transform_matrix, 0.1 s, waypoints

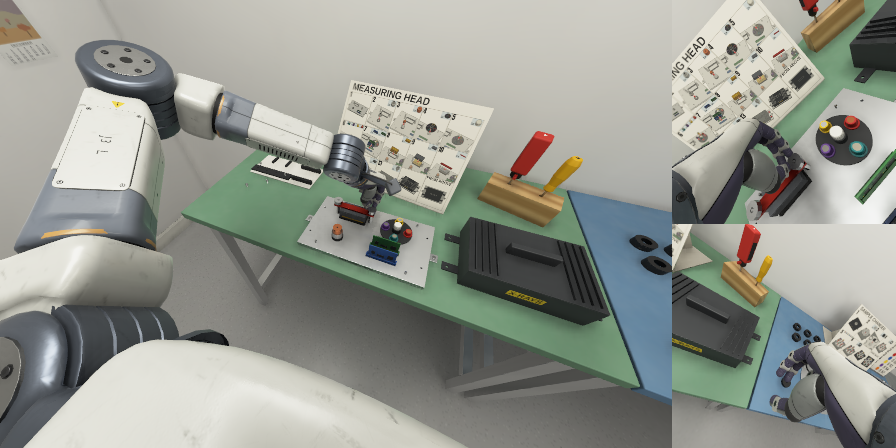R 396 -454 188, 0 0 -100, 98 -21 0, 28, tips 15 26 125, 24 68 125, 7 68 125, -10 40 66, -21 40 60. L 567 120 73, 1 1 -100, -96 29 -1, 0, tips 11 -42 121, 23 -59 124, 7 -50 122, -10 -43 56, -22 -42 51. Base. Head 23 49. Camera 123 33 507, 60 25 -76, 39 -92 0
right matrix: 0.206 0.979 -0.002 0.396 0.979 -0.206 0.002 -0.454 0.001 -0.002 -1.000 0.188; gripper: 0.028; thumb: 0.015 0.026 0.125; index: 0.024 0.068 0.125; middle: 0.007 0.068 0.125; ring: -0.010 0.040 0.066; little: -0.021 0.040 0.060
left matrix: -0.287 -0.958 0.010 0.567 -0.958 0.287 0.009 0.120 -0.012 -0.007 -1.000 0.073; gripper: 0.000; thumb: 0.011 -0.042 0.121; index: 0.023 -0.059 0.124; middle: 0.007 -0.050 0.122; ring: -0.010 -0.043 0.056; little: -0.022 -0.042 0.051
base: 0.000 0.000 0.000
head: 0.401 0.856

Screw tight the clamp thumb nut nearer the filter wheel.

right matrix: 0.206 0.979 -0.001 0.395 0.979 -0.206 0.004 -0.456 0.003 -0.002 -1.000 0.187; gripper: 0.027
left matrix: -0.512 -0.859 -0.001 0.563 -0.859 0.512 0.002 0.110 -0.001 0.002 -1.000 0.071; gripper: 0.001; thumb: 0.020 -0.072 0.105; index: 0.020 -0.040 0.117; middle: 0.004 -0.037 0.115; ring: -0.010 -0.043 0.055; little: -0.021 -0.042 0.051
base: 0.000 0.000 -0.001
head: 0.398 0.856
